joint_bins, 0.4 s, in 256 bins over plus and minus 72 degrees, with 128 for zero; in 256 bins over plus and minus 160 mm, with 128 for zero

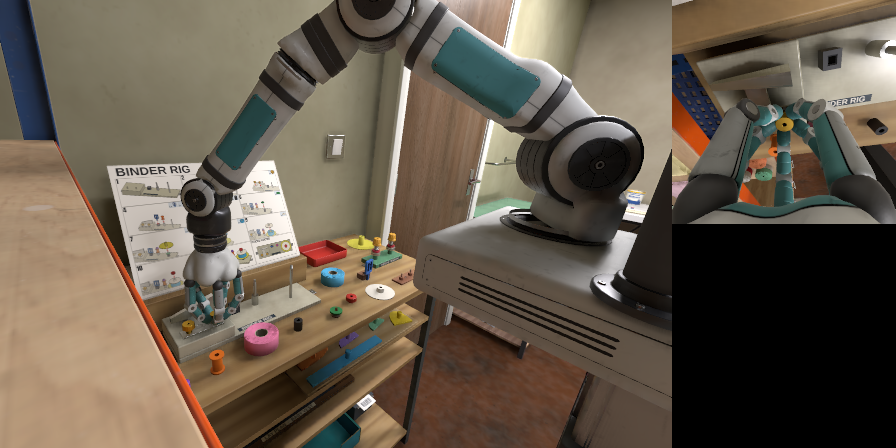R joints -37 52 90 0 37 -168, 522 352 64, 0 0 -100, -91 -42 0, 17, tips 0 -16 146, 17 -5 146, 10 14 146, -10 13 146, -15 -6 146. Torso joints 784. Base. Camera -32 563 458, 68 -66 -31, -68 -73 7

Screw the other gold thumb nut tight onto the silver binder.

128 128 128 128 128 150 4 128 128 128 128 128 128 128 128 128 128 128 128 128 128 128 128 128 128 128
